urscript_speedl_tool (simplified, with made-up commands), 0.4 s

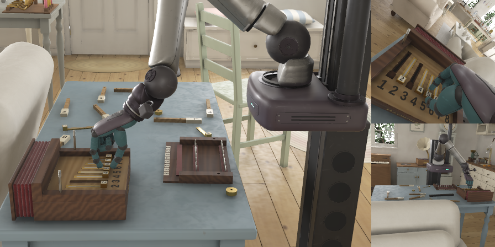R -175 574 1202, -7 100 -2, -100 -7 -3, 8, tips 15 31 124, 16 62 125, 7 45 63, -10 43 56, -22 42 51. Base. Camera 1431, 1 36 93, 100 -2 0

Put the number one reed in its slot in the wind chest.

speedl(in_tool([-0.181, 0.086, -0.112, -0.22, 0.00, -0.11]), a=5)
rq_move(228)
set_thumb([0.000, -0.004, 0.002])
set_index([-0.002, 0.003, 0.000])
set_middle([0.000, -0.004, 0.015])
set_ring([0.001, -0.006, 0.015])
set_little([0.000, -0.006, 0.013])
set_base([0.000, 0.000, 0.000])
